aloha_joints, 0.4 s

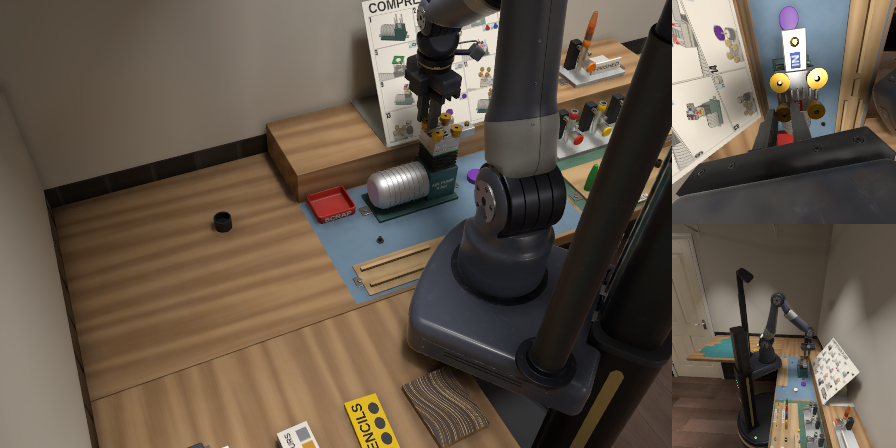R joints 46 20 107 0 52 73, 300 -252 184, 0 -1 -100, -88 48 -1, 20. Torso joints 580. Base. Camera -31 794 964, 32 -63 -71, -89 -46 1
[0.809, 0.356, 1.874, -0.002, 0.904, 1.267, 0.19, 0.580, 0.000, 0.000, 0.000]

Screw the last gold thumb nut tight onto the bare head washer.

[0.813, 0.355, 1.874, 0.009, 0.911, 2.232, 0.00, 0.581, 0.000, 0.000, 0.000]
